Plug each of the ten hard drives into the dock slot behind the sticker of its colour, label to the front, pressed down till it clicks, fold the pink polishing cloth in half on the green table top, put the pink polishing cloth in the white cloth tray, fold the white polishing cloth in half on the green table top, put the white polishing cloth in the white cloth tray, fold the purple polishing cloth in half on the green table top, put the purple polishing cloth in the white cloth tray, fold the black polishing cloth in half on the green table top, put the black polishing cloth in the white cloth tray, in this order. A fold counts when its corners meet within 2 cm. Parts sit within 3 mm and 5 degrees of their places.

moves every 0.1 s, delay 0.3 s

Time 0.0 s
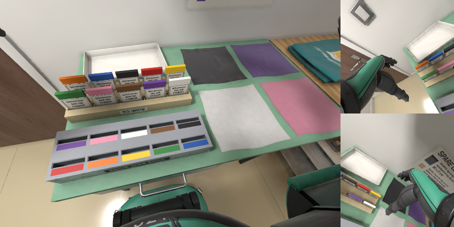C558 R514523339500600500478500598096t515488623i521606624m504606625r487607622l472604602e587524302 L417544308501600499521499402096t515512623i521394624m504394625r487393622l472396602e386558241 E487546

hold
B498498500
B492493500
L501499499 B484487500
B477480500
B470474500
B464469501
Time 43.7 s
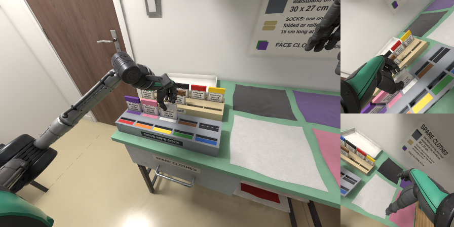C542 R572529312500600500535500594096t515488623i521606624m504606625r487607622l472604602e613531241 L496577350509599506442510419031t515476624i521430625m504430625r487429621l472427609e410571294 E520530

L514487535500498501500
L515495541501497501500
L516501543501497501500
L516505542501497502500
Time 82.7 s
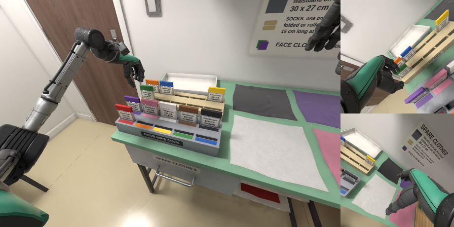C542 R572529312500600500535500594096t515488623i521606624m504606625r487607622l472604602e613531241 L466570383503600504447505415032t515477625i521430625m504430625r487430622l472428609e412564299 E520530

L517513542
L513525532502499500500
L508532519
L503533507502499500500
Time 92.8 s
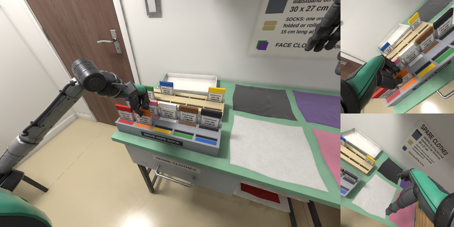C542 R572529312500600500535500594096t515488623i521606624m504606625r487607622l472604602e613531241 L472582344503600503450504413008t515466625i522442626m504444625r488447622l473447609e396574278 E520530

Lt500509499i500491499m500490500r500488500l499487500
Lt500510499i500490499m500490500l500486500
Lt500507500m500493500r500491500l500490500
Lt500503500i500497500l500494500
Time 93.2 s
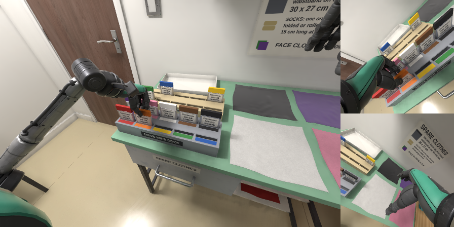C542 R572529312500600500535500594096t515488623i521606624m504606625r487607622l472604602e613531241 L472582344503600503450504413015t515468625i521438626m504439625r488441622l473442609e396574279 E520530

Lr500497500
hold
hold
hold
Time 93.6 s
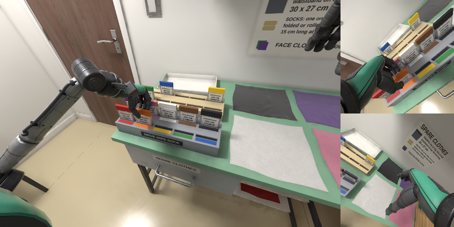C542 R572529312500600500535500594096t515488623i521606624m504606625r487607622l472604602e613531241 L472582344503600503450504413031t515476624i521430625m504430625r488430622l473428610e396574279 E520530

L500495500
L500490500
L500481500
L504475501
L516476507501500500500
L530483514
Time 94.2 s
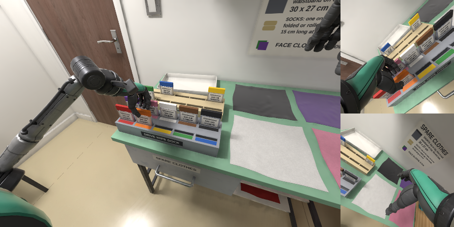C542 R572529312500600500535500594096t515488623i521606624m504606625r487607622l472604602e613531241 L472579344503600503450504413031t515476624i521430625m504430625r487430622l473428610e397572280 E520530

L540491518
L544496519
L545499520501500500500
L545499520
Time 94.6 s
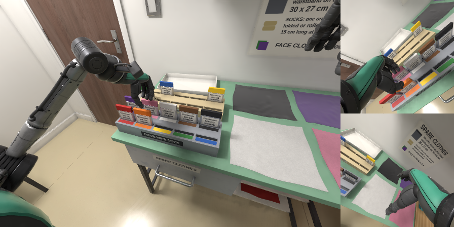C542 R572529312500600500535500594096t515488623i521606624m504606625r487607622l472604602e613531241 L483571348503600503450504413031t515476624i521430625m504430625r487430622l473428610e408571292 E520530

L545500520
L544500520
L544500520502500499500
L545500520
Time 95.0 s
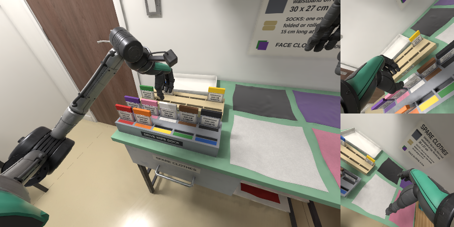C542 R572529312500600500535500594096t515488623i521606624m504606625r487607622l472604602e613531241 L501570356502600503450504414031t515476624i521430625m504430625r487430622l473428610e425571302 E520530

L545500520
L545500520
L544500520502500500500
L544501520
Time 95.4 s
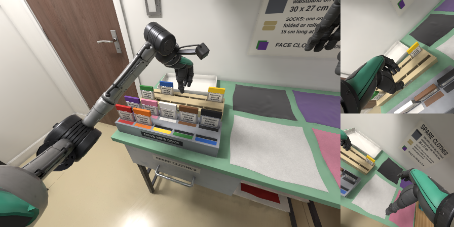C542 R572529312500600500535500594096t515488623i521606624m504606625r487607622l472604602e613531241 L518570363503600504450505414031t515476624i521430625m504430625r487430622l473428610e442567307 E520530

L544501521
L543503520501500499500
L536515516
L526527512502500499500
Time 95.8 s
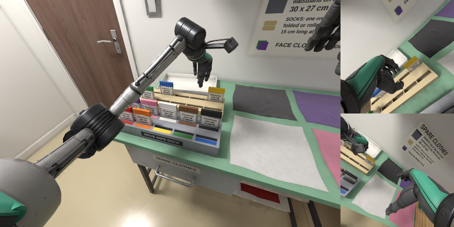C542 R572529312500600500535500594096t515488623i521606624m504606625r487607622l472604602e613531241 L536570371502600505450505414031t515476624i521430625m504430625r487430622l473428610e460560309 E520530

L514534507
L505532503
L500525501
L499516500
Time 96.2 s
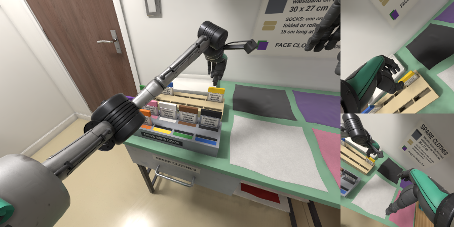C542 R572529312500600500535500594096t515488623i521606624m504606625r487607622l472604602e612531241 L550579377502600506449507414032t515476624i521430625m504430625r487430622l473428610e470558307 E520530

L499508500
hold
hold
Lt500497500i500502500m500503500r500503500l500502500
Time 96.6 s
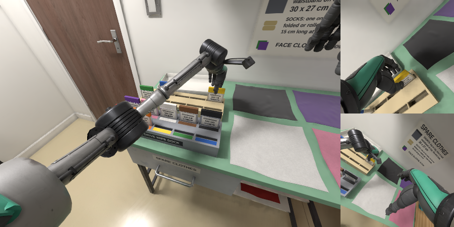C542 R572529312500600500535500594096t515488623i521606624m504606625r487607622l472604602e613531241 L550586377503600507450507414032t515476624i521430625m504430625r487430622l473428610e469562306 E520530

Lt500495500i500505500m500505500r500506500l500504500
Lm500505500l500505500
Lt500496500i500505500m500505500r500506500l500505500
Lt500496500i500505500m500505500r500506500l500506500
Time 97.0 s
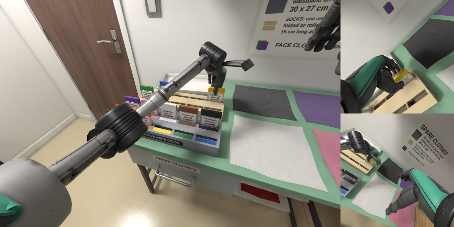C542 R572529312500600500535500594096t515488623i521606624m504606625r487607622l472604602e613531241 L550587377503600507450507414027t515474624i521432625m504433625r487433622l472429610e469562306 E520530

Lt500496500i500505500m500505500r500506500l500506500
Lt500496500i500505500m500505500r500506500l500506500
Lt500496500i500505500m500505500r500506500l500506500
Lt500496500i500505500m500505500r500506500l500506500
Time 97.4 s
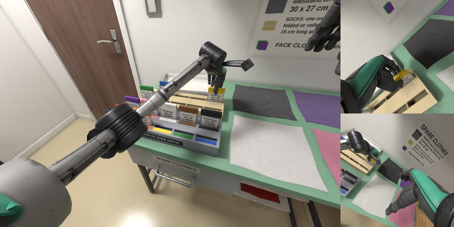C542 R572529312500600500535500594096t515488623i521606624m504606625r487607622l472604602e613531241 L550587377503600507450507414016t515469624i521438625m504438625r487440622l472436610e469562306 E520530

Lt500496500i500505500m500505500r500505499l500506500
Lt500501500i500501500m500505500
L500500500500501500500t500493498i499504498m500501499r500502500l500503499
L500500500t502480493i499509496m500503497
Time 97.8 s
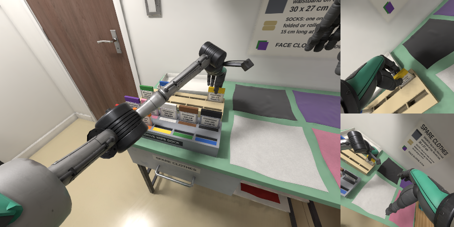C542 R572529312500600500535500594096t515488623i521606624m504606625r487607622l472604602e613531241 L550587377503600507450507414007t515466625i522443626m504445626r487447622l472444610e469562306 E520530

Lt503470487i499514494m500505496l500501500
Lt503470486i499516493m500507496r501506497
Li499517493m501508497r501507497l500501500
Lm501508496
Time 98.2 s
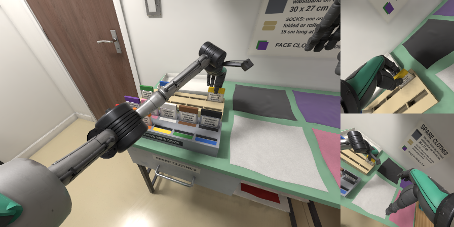C542 R572529312500600500535500594096t515488623i521606624m504606625r487607622l472604602e613531241 L550587377503600507449507414005t516464624i521444625m504446625r487448622l472447609e469562306 E520530

hold
hold
L500495500
L500489499
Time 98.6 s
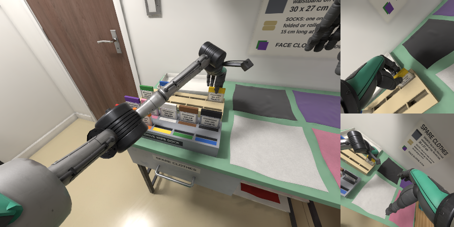C542 R572529312500600500535500594096t515488623i521606624m504606625r487607622l472604602e613531241 L550587378503600507449507414003t517464624i524444626m504447625r487450622l472448609e469562306 E520530

L500479499
L500471499
L500461500
L500455499e504474505
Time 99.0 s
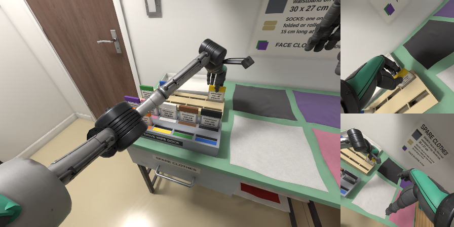C542 R572529312500600500535500594096t515488623i521606624m504606625r487607622l472604602e613531241 L550583377503600507449507414003t517464624i524444626m504447625r487450622l472448609e469560306 E520530

L500450499
L497449498500499500500t500471487i496518492m500507497r502506497
L488456490
L476468482
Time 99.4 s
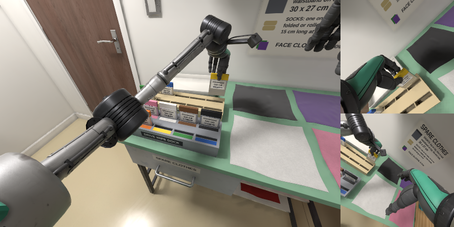C542 R572529312500600500535500594096t515488623i521606624m504606625r487607622l472604602e613531241 L550563377503600507449507414003t517464624i524444626m504447625r487450622l472448609e471550308 E520530

L465483475
L459494471
L457501469
L457501469
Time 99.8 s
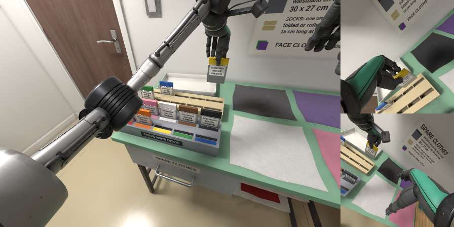C542 R572529312500600500535500594096t515488623i521606624m504606625r487607622l472604602e613531241 L540551370503600508450508414003t517464624i525445625m504447625r488449622l472448609e465549310 E520530

L457501469
L457501468e461515495
L457501468
L457500469e458507492
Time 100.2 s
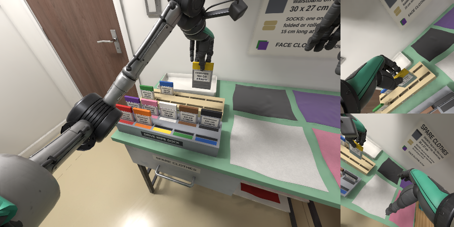C542 R572529312500600500535500594096t515488623i521606624m504606625r487607622l472604602e613531241 L522551358504600508450509414003t517464624i525445625m504447625r488449622l472448609e449559310 E520530

L457501469e449497491
L457502470e439487487
L458506470e440488482
L462511472498501500500e449496477
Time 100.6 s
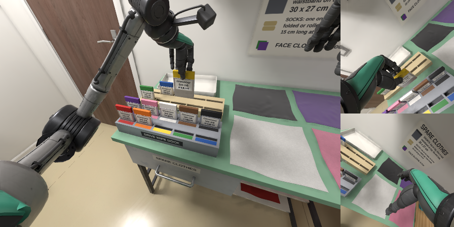C542 R572529312500600500535500594096t515488623i521606624m504606625r487607622l472604602e613531241 L504551345503600508450509414003t517464624i525445625m504447625r488449622l472448609e431562307 E520530

L476526481
L490538492
L498541498
L500533500i495518491m501506497r501507496
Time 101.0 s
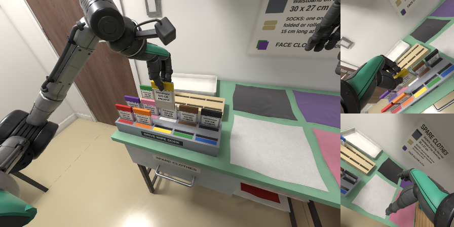C542 R572529312500600500535500594096t515488623i521606624m504606625r487607622l472604602e613531241 L492556337504600508449508414003t517464624i525445625m504447625r488449622l472448609e410560299 E520530

L500523500
L500515499
L499507499
Lt499470486i496518492m500505498r500505497
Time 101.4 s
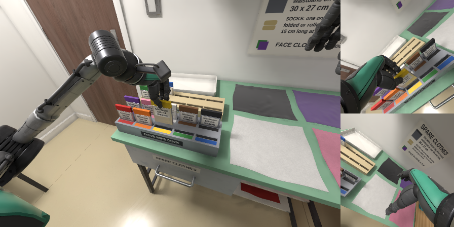C542 R572529312500600500535500594096t515488623i521606624m504606625r487607622l472604602e613531241 L491570336503600507449507414003t517464624i523445625m505447625r488450621l472448609e404564293 E520530

hold
Lt500470486i499517493
Li504516494r501503499
L500500500500501500500
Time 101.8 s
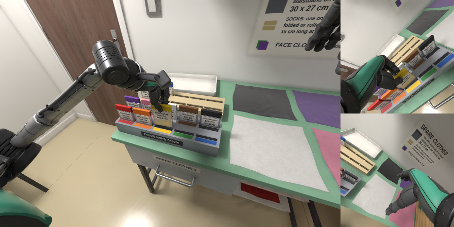C542 R572529312500600500535500594096t515488623i521606624m504606625r487607622l472604602e613531241 L491572336503600507449507414003t515464624i516444625m504447625r488452620l472448609e403565292 E520530

L500500500499502499500i500518492m500506497
L499501500498503499500
L498502500497504499500
L498502500497504499500
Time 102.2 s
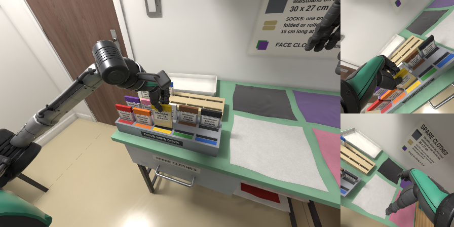C542 R572529312500600500535500594096t515488623i521606624m504606625r487607622l472604602e613531241 L491572336504600506448507415004t516464624i521444626m504447625r488450621l472448609e403565292 E520530

L499501500498504499500
L499500500499502499500
hold
Lt500472487r500503498
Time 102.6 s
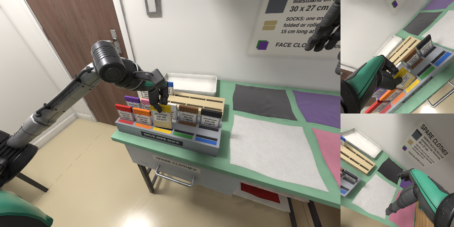C542 R572529312500600500535500594096t515488623i521606624m504606625r487607622l472604602e613531241 L491573336505600502443505418003t516463624i517443625m504447625r488451621l472448609e402565291 E520530

hold
hold
L500500499501501500500
L501501499502503500500
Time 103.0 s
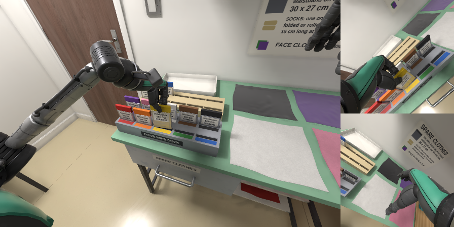C542 R572529312500600500535500594096t515488623i521606624m504606625r487607622l472604602e613531241 L490573336506600502443505418003t515463624i517443625m504447625r488452620l472448609e401565291 E520530

L501501499502504500500
L501501499501504500500
L500503499501502499500t499472487r500502499
L500505499
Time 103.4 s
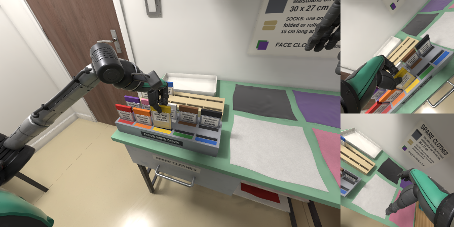C542 R572529312500600500535500594096t515488623i521606624m504606625r487607622l472604602e613531241 L491574336506600503440506420003t515463624i517443625m504447625r488451620l472448609e401565290 E520530

L500506499500500500500
L500506500
L500504500
hold
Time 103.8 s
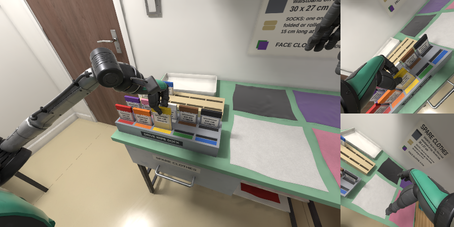C542 R572529312500600500535500594096t515488623i521606624m504606625r487607622l472604602e613531241 L491576336507600504439507421003t515463624i517443625m504447625r487451620l472448609e400565289 E520530

hold
L500501500
L500502500t499472487i502519492r501502499
L500505500
L500507499
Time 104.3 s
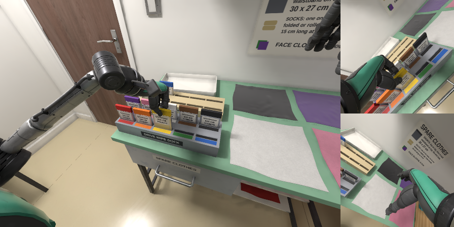C542 R572529312500600500535500594096t515488623i521606624m504606625r487607622l472604602e613531241 L491578336507600504439507421003t515463624i517443625m504447625r487451620l472448609e399565288 E520530

L500509499
L500509500
L500508500t499472487i504520491r500501499
L500507500
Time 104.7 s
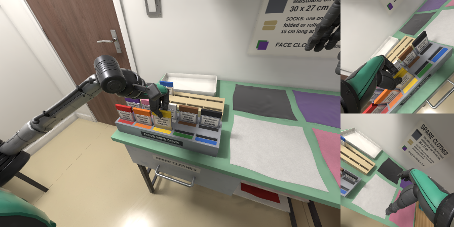C542 R572529312500600500535500594096t515488623i521606624m504606625r487607622l472604602e613531241 L491581336507600504439507421003t514463624i516444625m504447625r488451620l472448609e399566287 E520530

L500506499
L499507500
hold
hold
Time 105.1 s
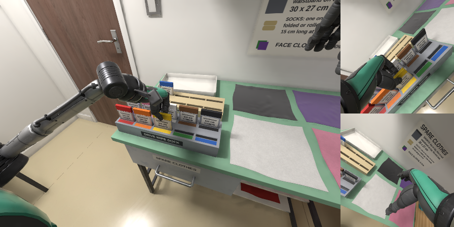C542 R572529312500600500535500594096t515488623i521606624m504606625r487607622l472604602e613531241 L491582336507600504439508421003t514463624i516444625m504447625r488450620l472448609e398566287 E520530

L500504501t499472487r500501500
L500501501
L500499501
L500497501
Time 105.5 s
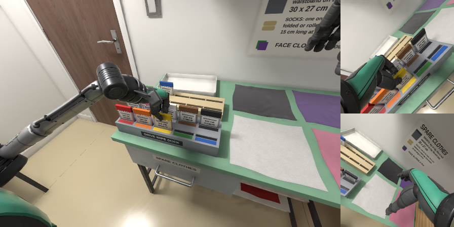C542 R572529312500600500535500594096t515488623i521606624m504606625r487607622l472604602e613531241 L491582336507600504439508421003t514463624i516444625m504447625r488450620l472448609e398566287 E520530

hold
Li503521490m501507496
hold
L500497500t498472487i501520491
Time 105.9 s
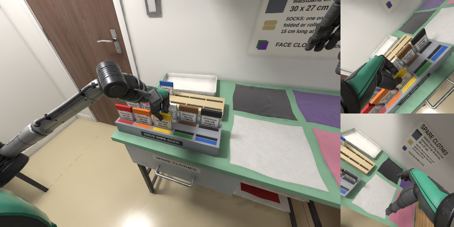C542 R572529312500600500535500594096t515488623i521606624m504606625r487607622l472604602e613531241 L491582336506600504439507421003t514463624i516444625m504447625r487450621l472448609e398566287 E520530

Li498516493m500506497r501502499
L502499498i496513495m500505498
L502500497t497478492i496510497m500503499r500501500
L501500499t499493498i501504499m500501499r499500500
